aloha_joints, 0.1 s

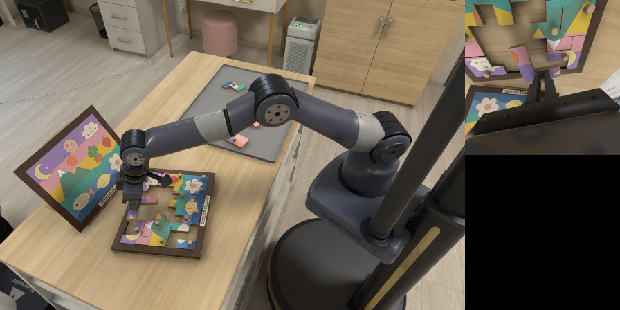R joints -54 68 34 0 64 2, 479 569 881, 15 20 -97, -79 62 0, 10. Torso joints 476. Base. Camera -101 755 1645, 48 -49 -72, -72 -70 0
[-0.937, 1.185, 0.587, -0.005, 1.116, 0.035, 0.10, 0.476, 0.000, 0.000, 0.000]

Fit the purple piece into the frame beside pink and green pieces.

[-0.976, 1.236, 0.512, -0.039, 1.134, 0.181, 0.00, 0.476, 0.000, 0.000, 0.000]
